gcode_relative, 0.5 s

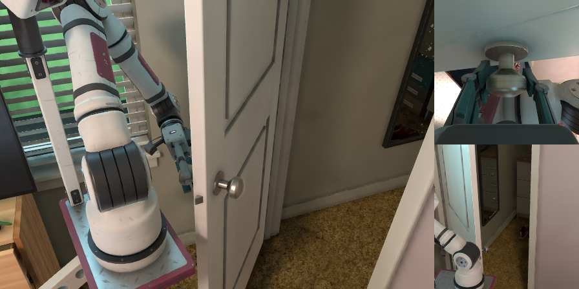R 477 69 927, -19 -94 -29, -30 -23 93, 51. Camera 172 -593 1560, 41 70 -59, 86 -50 0

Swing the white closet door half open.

G91 G1 X-24.4 Y33.1 Z0.9 A-0.4 B0.2 C-1.7 S41.5
